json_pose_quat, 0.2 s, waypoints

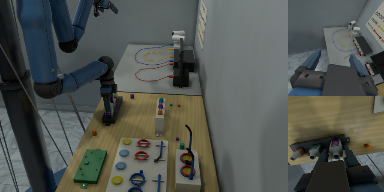R 287 -6 85, 1 0 -100, -30 -96 0, 54. L 355 567 432, 50 64 -59, 79 -61 0, 94. Base. Camera 250 -1130 766, 17 85 -49, 98 -19 0
{"right": {"position": [0.287, -0.006, 0.085], "rotation": [0.001, -0.989, 0.150, -0.003], "gripper": 0.054}, "left": {"position": [0.355, 0.567, 0.432], "rotation": [0.201, -0.800, -0.391, -0.409], "gripper": 0.094}, "base": [0.000, 0.000, 0.000]}

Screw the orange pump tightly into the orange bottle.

{"right": {"position": [0.287, -0.006, 0.115], "rotation": [-0.001, -0.989, 0.149, -0.003]}, "left": {"position": [0.359, 0.536, 0.402], "rotation": [0.199, -0.799, -0.393, -0.410], "gripper": 0.054}}
